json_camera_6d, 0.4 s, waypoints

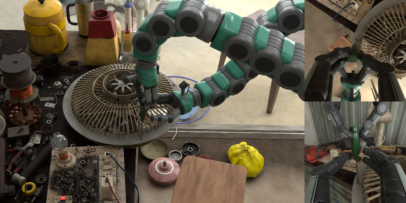R -4 35 1423, -87 29 -40, -49 -62 61, 31, tips 0 -24 146, 12 23 147, -12 24 147. L -26 3 1381, -6 76 65, -50 -58 64, 11, tips 0 13 144, 12 -16 146, -12 -14 145. Camera 1163, 3 -74 -67
{"right": {"position": [-0.004, 0.035, 1.423], "rotation": [0.071, -0.728, -0.682, -0.487, -0.622, 0.613], "gripper": 0.031, "thumb": [0.000, -0.024, 0.146], "index": [0.012, 0.023, 0.147], "middle": [-0.012, 0.024, 0.147]}, "left": {"position": [-0.026, 0.003, 1.381], "rotation": [-0.864, 0.284, -0.417, -0.500, -0.584, 0.640], "gripper": 0.011, "thumb": [0.000, 0.013, 0.144], "index": [0.012, -0.016, 0.146], "middle": [-0.012, -0.014, 0.145]}}

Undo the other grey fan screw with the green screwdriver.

{"right": {"position": [0.004, 0.049, 1.444], "rotation": [0.069, -0.728, -0.682, -0.489, -0.621, 0.613], "gripper": 0.031, "thumb": [0.000, -0.024, 0.146], "index": [0.012, 0.023, 0.147], "middle": [-0.012, 0.024, 0.147]}, "left": {"position": [-0.023, 0.006, 1.380], "rotation": [-0.923, -0.318, 0.217, 0.367, -0.560, 0.743], "gripper": 0.000, "thumb": [0.000, -0.011, 0.131], "index": [0.012, 0.006, 0.136], "middle": [-0.012, 0.004, 0.138]}}
